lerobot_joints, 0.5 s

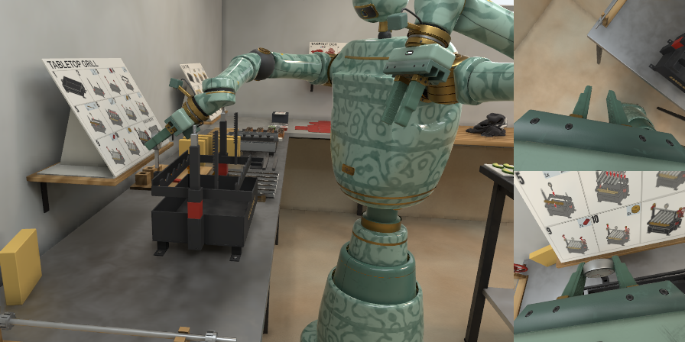R joints 102 -6 -115 48 -148 87 71, 711 -63 267, 68 -39 -62, -50 -87 -1, 47. L joints 77 90 -42 122 132 -118 -115, 397 431 388, 39 2 -92, -10 -99 -7, 28. Torso joints 342. Base. Camera 916 980 484, -41 -87 -27, -91 42 3
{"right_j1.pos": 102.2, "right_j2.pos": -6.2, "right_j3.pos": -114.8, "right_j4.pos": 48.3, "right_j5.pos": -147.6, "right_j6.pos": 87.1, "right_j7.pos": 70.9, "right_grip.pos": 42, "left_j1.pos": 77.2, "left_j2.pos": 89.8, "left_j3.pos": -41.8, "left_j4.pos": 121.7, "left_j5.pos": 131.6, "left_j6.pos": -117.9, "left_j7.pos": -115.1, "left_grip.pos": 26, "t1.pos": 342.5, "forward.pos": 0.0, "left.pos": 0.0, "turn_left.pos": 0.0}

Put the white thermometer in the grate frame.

{"right_j1.pos": 100.2, "right_j2.pos": -6.8, "right_j3.pos": -115.1, "right_j4.pos": 46.6, "right_j5.pos": -148.2, "right_j6.pos": 85.7, "right_j7.pos": 71.8, "right_grip.pos": 33, "left_j1.pos": 77.2, "left_j2.pos": 89.8, "left_j3.pos": -41.8, "left_j4.pos": 121.7, "left_j5.pos": 131.6, "left_j6.pos": -118.0, "left_j7.pos": -115.1, "left_grip.pos": 26, "t1.pos": 342.5, "forward.pos": 0.0, "left.pos": -0.1, "turn_left.pos": 0.0}
